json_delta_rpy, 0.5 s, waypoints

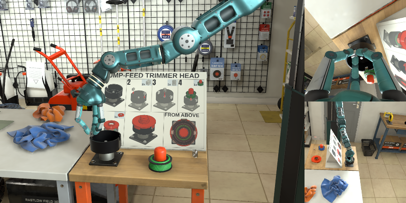R 692 44 958, 3 13 -99, -95 -32 -7, 8, tips 0 -14 152, 10 6 152, -11 6 152. Base. Camera 562 1108 1385, -7 -95 -30, -100 8 -2

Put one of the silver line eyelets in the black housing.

{"arm": {"position": {"x": 2.8, "y": -1.2, "z": -1.3}, "rotation": {"roll": -0.1, "pitch": 0.0, "yaw": 0.0}, "grip": 0.00, "thumb": {"thumb_x": -1.0, "thumb_y": 6.2, "thumb_z": -2.9}, "index": {"index_x": -0.5, "index_y": -2.3, "index_z": -0.5}, "middle": {"middle_x": 6.3, "middle_y": -8.1, "middle_z": -4.0}}, "base": {"forward": 0.1, "left": 0.0, "turn_left": 0.0}}
